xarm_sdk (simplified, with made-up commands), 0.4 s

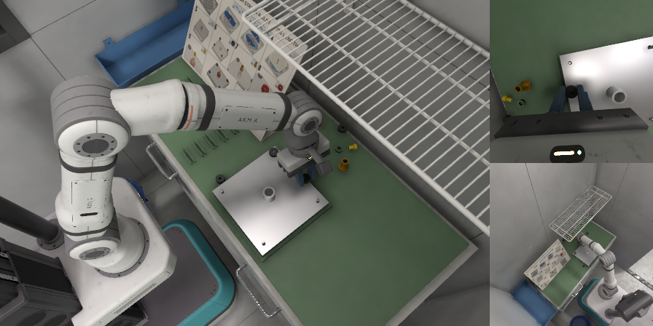R 538 -201 82, -2 -20 -98, -100 10 0, 23. Base. Camera 262 -434 868, 21 41 -89, 80 -60 -9
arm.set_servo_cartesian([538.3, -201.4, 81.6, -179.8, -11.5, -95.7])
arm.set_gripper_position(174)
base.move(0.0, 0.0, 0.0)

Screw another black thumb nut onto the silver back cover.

arm.set_servo_cartesian([523.6, -238.3, 85.0, -179.7, -11.9, -53.5])
arm.set_gripper_position(0)
